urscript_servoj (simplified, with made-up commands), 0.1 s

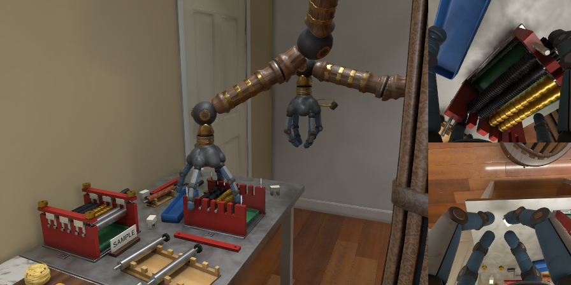R joints -58 -5 31 110 2 -105 -44, 464 -76 981, 0 -1 -100, 32 95 -1, 31, tips 0 -25 178, 26 0 179, 0 26 178, -26 0 179. L joints -47 50 121 84 -48 -62 59, 541 316 845, 0 1 -100, 48 -88 -1, 195, tips 0 109 179, 115 0 177, 0 -110 179, -116 0 177. Torso joints 669. Base. Camera -462 944 1309, 81 -54 -23, -56 -83 -3
right: servoj([-1.0057, -0.0946, 0.5473, 1.9133, 0.0430, -1.8313, -0.7714])
right: rq_move(214)
right: set_thumb([0.000, -0.025, 0.178])
right: set_index([0.026, 0.000, 0.179])
right: set_middle([0.000, 0.026, 0.178])
right: set_ring([-0.026, 0.000, 0.179])
left: servoj([-0.8188, 0.8753, 2.1146, 1.4688, -0.8336, -1.0827, 1.0283])
left: rq_move(0)
left: set_thumb([0.000, 0.109, 0.179])
left: set_index([0.115, 0.000, 0.177])
left: set_middle([0.000, -0.110, 0.179])
left: set_ring([-0.116, 0.000, 0.177])
set_torso([0.669])
set_base([0.000, 0.000, 0.0000])

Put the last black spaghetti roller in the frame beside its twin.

right: set_thumb([0.000, -0.026, 0.178])
right: set_index([0.027, 0.000, 0.179])
right: set_middle([0.000, 0.025, 0.178])
left: servoj([-0.8294, 0.8891, 2.1131, 1.5013, -0.8372, -1.1014, 1.0210])
left: set_thumb([0.000, 0.108, 0.179])
left: set_middle([0.000, -0.108, 0.180])
